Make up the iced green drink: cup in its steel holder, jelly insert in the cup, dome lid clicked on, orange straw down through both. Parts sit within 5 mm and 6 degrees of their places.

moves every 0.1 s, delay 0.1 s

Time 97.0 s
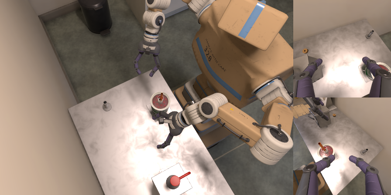C569 R502747375485577437402498520036t500473646i500526647e506686473 L515753310443582492485500599106t500562646i500439647e596684283

done
